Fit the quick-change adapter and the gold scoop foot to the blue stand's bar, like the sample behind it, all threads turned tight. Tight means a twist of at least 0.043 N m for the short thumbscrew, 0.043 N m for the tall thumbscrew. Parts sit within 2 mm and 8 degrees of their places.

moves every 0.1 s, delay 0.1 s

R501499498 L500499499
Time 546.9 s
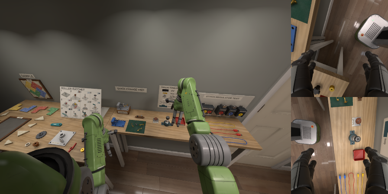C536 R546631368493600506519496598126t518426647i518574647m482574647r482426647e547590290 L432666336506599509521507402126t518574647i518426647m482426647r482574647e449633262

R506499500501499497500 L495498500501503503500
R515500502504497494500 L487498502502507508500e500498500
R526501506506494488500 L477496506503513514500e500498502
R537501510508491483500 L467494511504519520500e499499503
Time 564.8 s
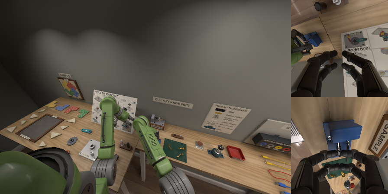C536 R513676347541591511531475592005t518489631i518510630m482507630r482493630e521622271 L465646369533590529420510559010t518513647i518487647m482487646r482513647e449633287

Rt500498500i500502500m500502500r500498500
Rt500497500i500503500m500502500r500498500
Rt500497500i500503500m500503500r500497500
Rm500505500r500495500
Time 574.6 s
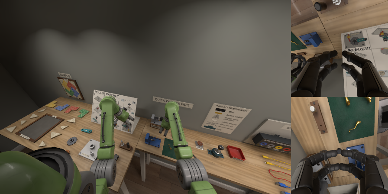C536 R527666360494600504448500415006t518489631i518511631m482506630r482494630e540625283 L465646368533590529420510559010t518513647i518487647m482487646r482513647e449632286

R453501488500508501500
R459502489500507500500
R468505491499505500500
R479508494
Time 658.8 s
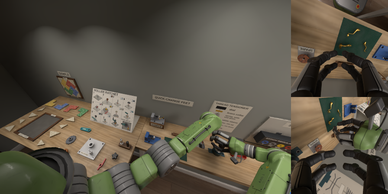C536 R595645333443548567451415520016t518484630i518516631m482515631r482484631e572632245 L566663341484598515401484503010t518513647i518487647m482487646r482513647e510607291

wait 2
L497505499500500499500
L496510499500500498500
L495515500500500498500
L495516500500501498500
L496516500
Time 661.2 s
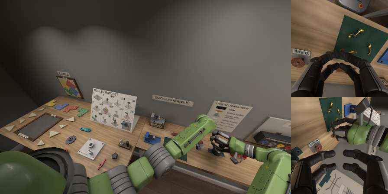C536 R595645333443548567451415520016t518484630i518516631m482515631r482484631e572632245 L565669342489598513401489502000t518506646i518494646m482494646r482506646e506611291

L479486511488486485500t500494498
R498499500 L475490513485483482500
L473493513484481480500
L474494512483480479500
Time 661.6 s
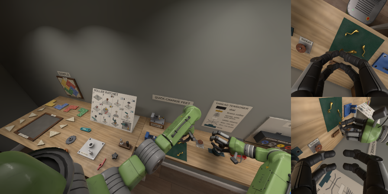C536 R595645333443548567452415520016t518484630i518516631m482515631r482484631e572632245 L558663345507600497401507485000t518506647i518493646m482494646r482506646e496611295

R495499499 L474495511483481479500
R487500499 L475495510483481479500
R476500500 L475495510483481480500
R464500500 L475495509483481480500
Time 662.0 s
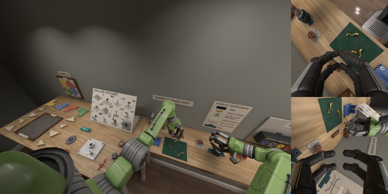C536 R594645333443548567451415520016t518484630i518516631m482515631r482484631e571633244 L549660349539590481415528455000t518506647i518493646m482494646r482506646e481615298

R454500500 L476496509484481480500
R446501500 L477497508484481479500
R443501500 L479496507485483480500
R442501501 L482497506486485483500
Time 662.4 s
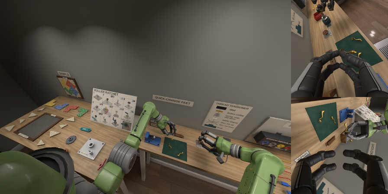C536 R577646334444548567451415520016t518484630i518516631m482515631r482484631e560637238 L541658353569569477441534427000t518506647i518493646m482494646r482506646e468621296

R447503504 L486497504489488487500
R455507508 L491498502492491490500
R465510513 L495499501495494494500
R474513516
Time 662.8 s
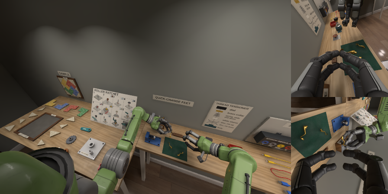C536 R555647336444549567451415520016t518484630i518516631m482515631r482484631e551640232 L536656356585550481463531413000t518506647i518493646m482494646r482506646e462625293

R481512517
R486511514
R491507509
R496503503
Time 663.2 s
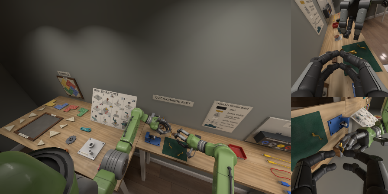C536 R546652343443548567451415520016t518484630i518516631m482515631r482484631e550642233 L535656356586548483465530411000t518506647i518493646m482494646r482506646e461625292

hold
hold
hold
hold
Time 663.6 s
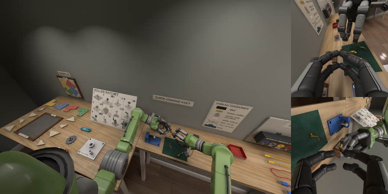C536 R545653344443548567451415520016t518484630i518516631m482515631r482484631e550642234 L535656356586548482465530411000t518506647i518493646m482494646r482506646e461625292

hold
R501500499 L500499499
L501499499
hold
hold
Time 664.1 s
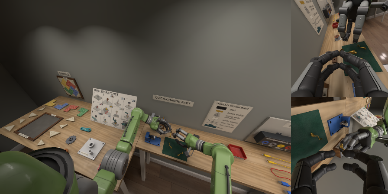C536 R545654344443548567451415520016t518484630i518516631m482515631r482484631e550642234 L535656356586548482465530411000t518506647i518493646m482494646r482506646e461625292

hold
R496501502499502503500
R491503506498505505500
R489505508497506506500
R489505508498506505500
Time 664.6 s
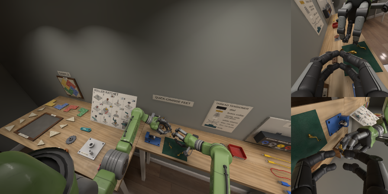C536 R544654345444547568455414523016t518484630i518516631m482515631r482484631e549642234 L535656356586548482465530411000t518506647i518493646m482494646r482506646e461625292

R491505508499504503500
R493505507
R496502504
hold
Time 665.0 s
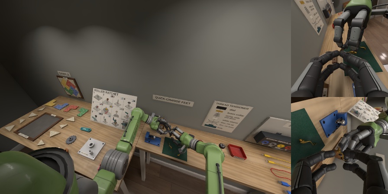C536 R540656349445546570461412527016t518484630i518516631m482515631r482484631e549643234 L535656356586548482465530411000t518506647i518493646m482494646r482506646e462625292

hold
hold
Rt501505500i500495500m500495500r500505500
hold
Rt500505500i500495500m500495500r500505500
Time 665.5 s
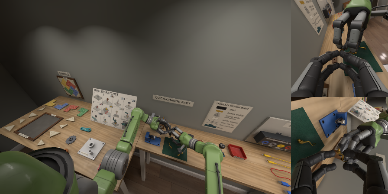C536 R540657349445546570461412527014t518484630i518515631m482515631r482485631e549643234 L535656356586548482465530411000t518506647i518493646m482494646r482506646e461625292

Rt500504500i500495500m500495500r500505500
Ri500495500m500495500r500505500
Rt500498500i500500499m500495500r500505500
Rt500500499i500498498m500499499r500501499
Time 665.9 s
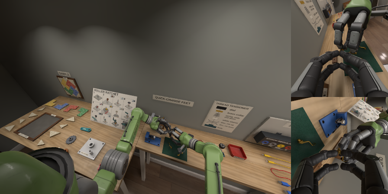C536 R540657349445546570461412527006t518489631i518511632m482509631r482491631e549643234 L535656356586548482465530411000t518506647i518493647m482494646r482506646e461625292

Rt500503498i500495497m500497498r500503498 L499499499
Rt500504498i500493497m500496497r500504497
hold
Rt500504498 L500499499500500499500
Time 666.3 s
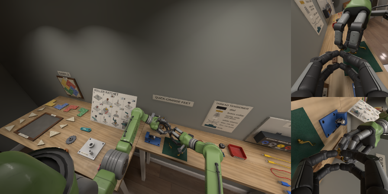C536 R540657349445546570461412527005t518489631i518511631m482506630r482493630e549643234 L535656356586548482465530411000t518506647i518493647m482494646r482506646e461625292

R500500499
hold
hold
hold
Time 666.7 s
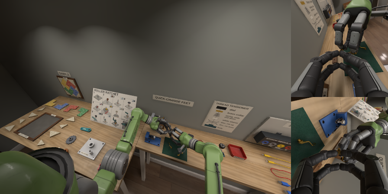C536 R540657349445546570461412527005t518489631i518510631m482506630r482493630e549643234 L535656356586547482465530411000t518505647i518493647m482494646r482506646e461625292

Lt500497499i500505498m500504498r500496498
Lt500501500i500501500m500501500r500499500
Li500499500m500499500r500501500
Lt500502500i500498500m500498500r500502500
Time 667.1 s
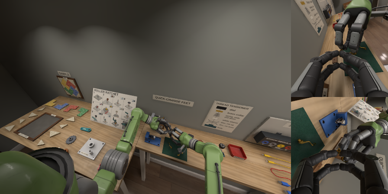C536 R540657349445546570461412527004t518489631i518510631m482506630r482493630e549643234 L535656356586547482465530411000t518506647i518492647m482494646r482506646e461625293

Lt500502500m500498500r500502500
Ri500495498m500497499r500503499 Lt500503500i500498500r500502500
Rt500503498i500496498m500498499r500502499
hold
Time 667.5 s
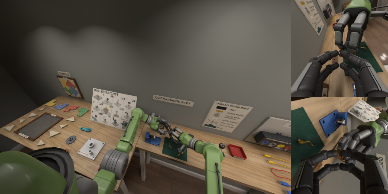C536 R540657349445546570461412527004t518489631i518510631m482506630r482493630e549643234 L535656356586547482465530411003t518508647i518489647m482491647r482509647e461625292

L497498499i500500499
L493496500
L489494501t500501500
L486492502m500499500r500501500
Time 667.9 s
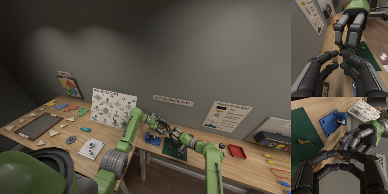C536 R540657349445546570461412527004t518489631i518510631m482506630r482493630e549643234 L534655357586547482465530411004t518510647i518489646m482491647r482509647e461625292

L481490503502501501500
L474487505506503502500
L469487506513507503500m500499500
L468489506521512504500
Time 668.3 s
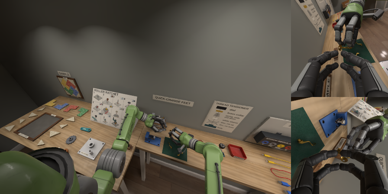C536 R540657349445546570461412527004t518489631i518510631m482506630r482493630e549643234 L525651358585550483463535414005t518510647i518489646m482490647r482510647e458623293

L470491506526515506500
L471492505528516506500
R499500498499502500500 L472492504528516507500
R497502497496506500500 L471493503528517507500
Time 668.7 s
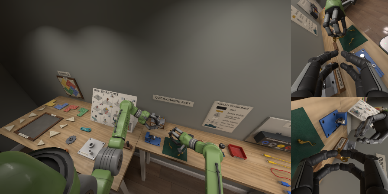C536 R540657349445546570461412527004t518489631i518510631m482506630r482493630e549643234 L512648361578561487444558441005t518510647i518489646m482490647r482510647e456622294

R493506496493512499500 L471493503528517508500
R489509495489517498500 L470493503527517508500
R486512494486522498500 L468491503527517509500
R485512494484526497500 L466491502526517510500
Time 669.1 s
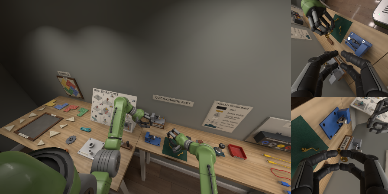C536 R537660348460556573466417545004t518489631i518510631m482506630r482493630e547642230 L499646363568573496428567483005t518510647i518489646m482490647r482510647e453622292

R483514493483529497500 L464491502526517512500
R482514493482530496500 L462492502525517514500
R483514493483528497500 L461493502524516516500
R484512495485525497500i500495497 L461493502522516518500
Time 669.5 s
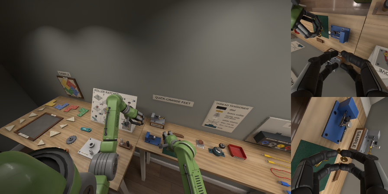C536 R531667346491574566486433573004t518489631i518510631m482506630r482493630e545639229 L484643365555583510418552524005t518510647i518489646m482490647r482510647e451624290

R484511497489519498500t500504498m500497498r500503498 L464495501520515518500
R484509501494511499500i500494497m500496498r500504498 L468496501517514516500
R485507503497505500500i500495497m500497498r500503498 L474497500514511513500
R487504504t500503498i500496498m500498499r500502499 L481498499510508510500
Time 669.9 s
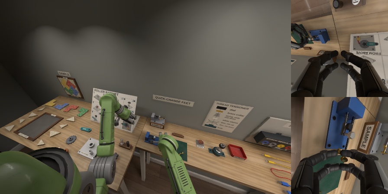C536 R524672345507582556503444582004t518489631i518510631m482506630r482493630e541636237 L469641366539589524417522552005t518510647i518489646m482490647r482510647e450627287

R492501503 L489498499506505506500
R497500501 L496499499503502503500
hold
hold
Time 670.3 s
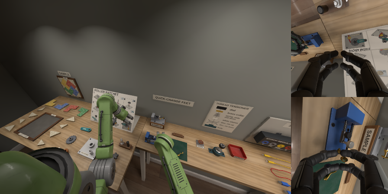C536 R521672347507583555503444583004t518489631i518510631m482506630r482493630e540636240 L464641367533590530419511558005t518510647i518489646m482490647r482510647e449629286

hold
hold
hold
L501499498
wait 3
R500499499497502498500
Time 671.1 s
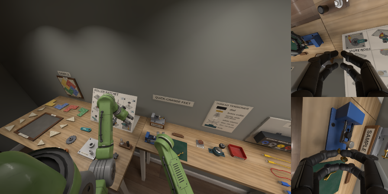C536 R521672347507583555503444583004t518489631i518510631m482506630r482493630e540636240 L465641367533590529419511558005t518510647i518489646m482490647r482510647e449629286

R500499500494503497500
R498498501491505495500
R497498501489506494500
R497497501489506494500
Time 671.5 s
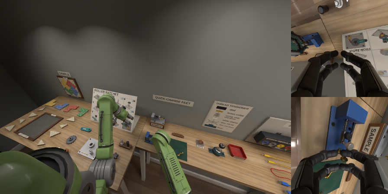C536 R521673347515587547505452588004t518489631i518510631m482506630r482493630e538634245 L464641367533590530419511558005t518510647i518489646m482490647r482510647e449629286

R497498501491505496500
R496498500494503497500
R496498500497501499500 L501498498
hold
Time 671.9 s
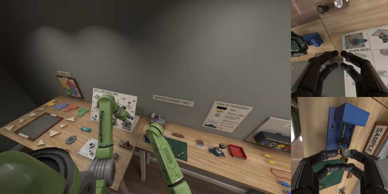C536 R520672347522591536508462592004t518489631i518510631m482506630r482493630e534629253 L465641366533590529419511558005t518510647i518489646m482490647r482510647e449629285

R500499499
hold
hold
R500500499502500501500
R499500499504500501500
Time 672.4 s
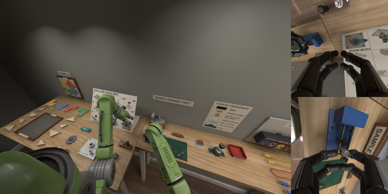C536 R519672347522591535508462592004t518489631i518510631m482506630r482493630e533628254 L465641367533590529419511558005t518510647i518489646m482490647r482510647e449629285

R499500498505500501500
R498499499504500501500
R498499500
R498500500500500501500
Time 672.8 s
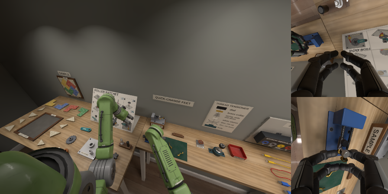C536 R518672348521589540509457590004t518489631i518510631m482506630r482493630e534630252 L465641367533590529419511558005t518510647i518489646m482490647r482510647e449629286

hold
hold
R500499499
hold
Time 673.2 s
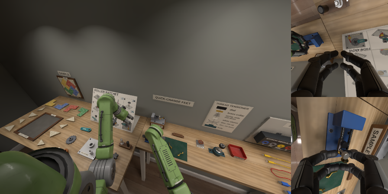C536 R518672348520589540509458590004t518489631i518509631m482506630r482493630e534630252 L465641367533590529419511558005t518510647i518489646m482490647r482510647e449629285

hold
Rt500501500i500498499
Rr500503499
R501499498t500501500i500497499m500497499
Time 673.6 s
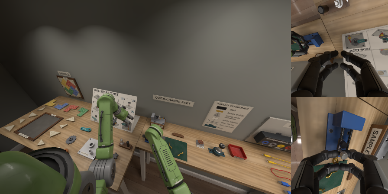C536 R518672348520589540509458590000t518492629i518507630m482506630r482493630e533630252 L465641367533590529419511558005t518510647i518489646m482490647r482510647e449629285

R502499498t500501500m500496499r500504499
R503499497t500502499i500496498m500496498r500505498
R504499497501500500500i500496498m500495497r500505497
R504499498t500501500i500498499m500497498r500503498
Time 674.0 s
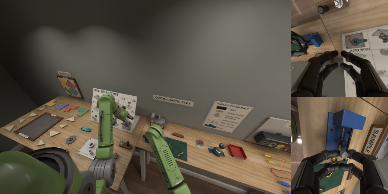C536 R518672347520589540509458590000t518492629i518505629m482506630r482494630e534630252 L465641367533590529419511558005t518510647i518489646m482490647r482510647e449629285

hold
R501500499
hold
Lt500501500m500499500r500501500
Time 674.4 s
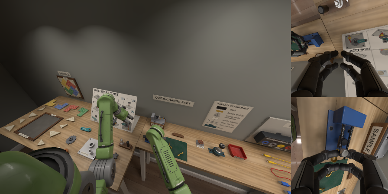C536 R519672347520589541509457590000t518492630i518505629m482506630r482494630e534630251 L465641367533590529419511558005t518510647i518489646m482490647r482510647e449629285

Rt500500499i500500499m500499499r500501499 Lt500503500i500498500m500497500r500503500
Rt500497501i500505501m500504500r500496500
Rt500493501i500509501m500509500r500491500
Rt500493501i500509501m500510500r500490500
Rr500493501
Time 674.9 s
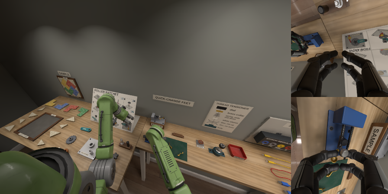C536 R519672347520589541509457590003t518489630i518509630m482509630r482490630e534630251 L465641367533590529419511558009t518513647i518488646m482487647r482513647e449629285

Rm500504501
Rm500501501
Ri500501500
R503496496
R506491493
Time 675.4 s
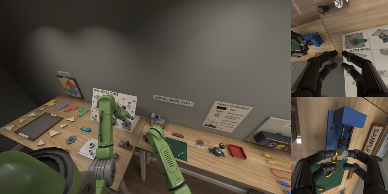C536 R519672347520589541509457590015t518484631i518515631m482516631r482484631e534630251 L465641367533590529419511558010t518513647i518487646m482487647r482513647e449629285

R512485491
R520480490
R531476491501498500500 L505499497500499501500
R541474494502495500500 L512500495500498503500
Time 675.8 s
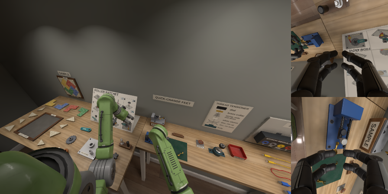C536 R524667345520589541509457590015t518484631i518516631m482516631r482484631e536629248 L465641367533590529419511558010t518513647i518487646m482487647r482513647e449629285

R547476496506489501500 L521501492500497505500
R549480496511481503500 L531502490499496506500e514497490
R547483496515475504500 L540503487499494508500e518495489
R543485496516472503500 L547503484499493510500
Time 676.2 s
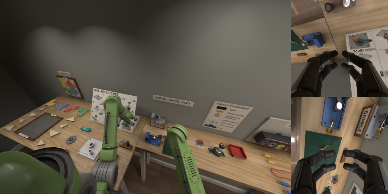C536 R541658343510586551496450586015t518484631i518516631m482516631r482484631e543631239 L472642364527592530417507555010t518513647i518487646m482487647r482513647e453630283

R539489496517471503500 L551505483499492511500
R537489498517471503500 L552504485499492511500
R536490498517471503500 L551505485499492511500
R535489498517471503500e519506516 L551505484499492511500
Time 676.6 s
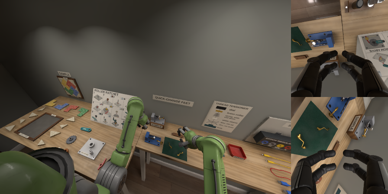C536 R557652343481571568469430565015t518484631i518516631m482516631r482484631e548635232 L492644359509595531411494545010t518513647i518487646m482487647r482513647e462628281

R532488497516473503500 L551505484499492510500e528480501
R528489497514476503500e527499523 L551506484499492510500e530477502
R521490497511481503500 L548508484499493510500
R515495497508486502500 L544513485499494509500
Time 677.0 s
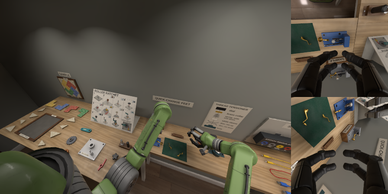C536 R569649342452554569453418532015t518484631i518516631m482516631r482484631e556637239 L512648352490595529408480534010t518513647i518487646m482487647r482513647e474622281

R508494498505492501500 L537514489499495507500
R502497499 L528521491499495506500
L516526494500497504500
L505529498
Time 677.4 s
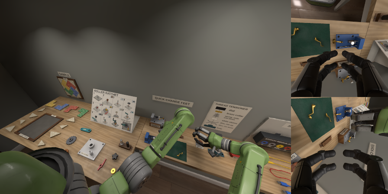C536 R573647341442548566452415519015t518484631i518516631m482516631r482484631e561636243 L528654347476593526409469527010t518513647i518487646m482487647r482513647e485617283

L499527500500500500500
L497521501
L498512501
L498505500
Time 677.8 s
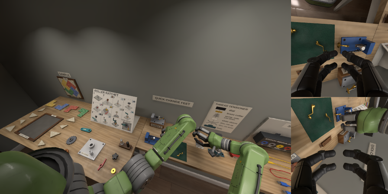C536 R574646341442548566451415519015t518484631i518516631m482516631r482484631e562636243 L530665347474593526409467526010t518513647i518487646m482487647r482513647e487622284

hold
hold
hold
hold
hold
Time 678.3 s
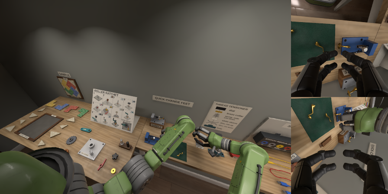C536 R574646341442548566452415519015t518484631i518516631m482516631r482484631e562636243 L529666347474593526409467526010t518513647i518487646m482487647r482513647e486623283

R497500500 L497500500
R496500500
hold
hold
hold
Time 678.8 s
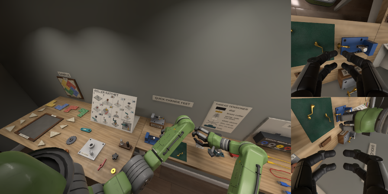C536 R573647342442548566451415519015t518484631i518516631m482516631r482484631e561636243 L529667348474593526409467526010t518513647i518487646m482487647r482513647e486623283

L498505499502500499500
L497510499505501499500
L496515499507501499500
L496516499507501499500
